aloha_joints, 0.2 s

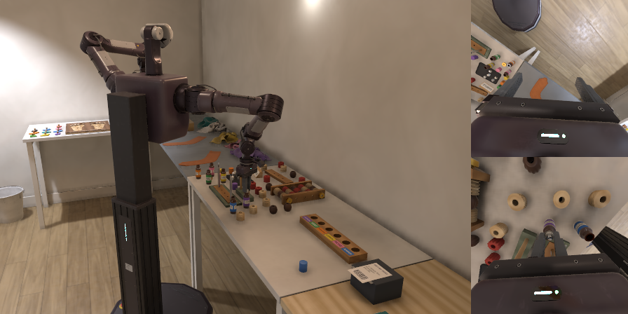R joints 88 76 -125 122 -57 -19 -137, 305 -310 96, 0 0 -100, -100 3 0, 17. L joints 5 135 3 116 -74 43 122, 370 395 445, 0 0 -100, 0 100 0, 110. Torso joints 841. Base. Camera -1178 -1282 809, 78 55 -30, 57 -82 0
[0.083, 2.351, 0.044, 2.026, -1.286, 0.749, 2.123, 1.00, 1.535, 1.322, -2.184, 2.137, -1.001, -0.337, -2.390, 0.15, 0.841, 0.000, 0.000, 0.000]

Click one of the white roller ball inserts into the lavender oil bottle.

[0.076, 2.354, 0.051, 2.023, -1.284, 0.750, 2.127, 1.00, 1.513, 1.313, -2.195, 2.114, -0.976, -0.342, -2.406, 0.00, 0.841, 0.000, 0.000, 0.000]
